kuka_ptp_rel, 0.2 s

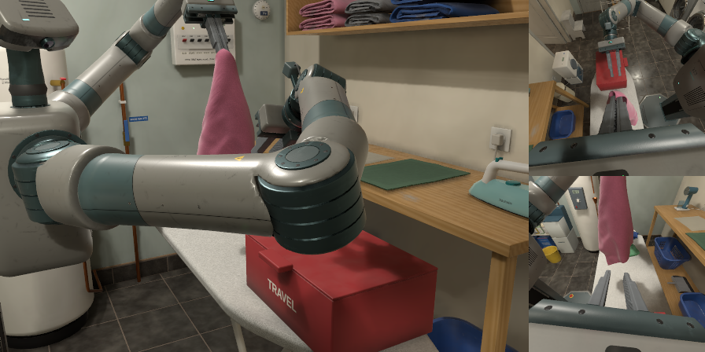R joints 99 62 -80 121 -48 56 -25, 490 -124 1157, 0 82 -57, 98 -10 -14, 30. L joints 124 40 -76 96 -43 84 -19, 490 82 1360, 0 -62 -79, -100 0 0, 2. Torso joints 665. Base. Camera 37 -1008 1369, 44 86 -25, 89 -46 -2

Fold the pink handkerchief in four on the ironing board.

L: PTP_REL {A1 0.00, A2 -0.01, A3 0.00, A4 -0.07, A5 0.00, A6 0.04, A7 -0.04}
L: GRIP(0.0)
